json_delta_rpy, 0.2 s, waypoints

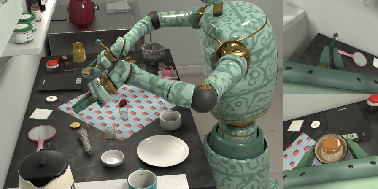R 693 -200 96, 80 2 -59, 3 -100 0, 81. L 695 389 250, 84 21 -50, 24 -97 -1, 11. Base. Camera 525 1666 1016, -4 -87 -49, -100 6 -3

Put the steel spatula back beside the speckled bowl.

{"right": {"position": {"x": 50.2, "y": 67.3, "z": -21.7}, "rotation": {"roll": -0.6, "pitch": -3.5, "yaw": 7.8}, "grip": 0.64}, "left": {"position": {"x": -0.4, "y": 0.3, "z": 0.3}, "rotation": {"roll": -0.2, "pitch": 0.1, "yaw": 0.6}, "grip": 0.06}, "base": {"forward": 0.2, "left": -0.1, "turn_left": 0.0}}
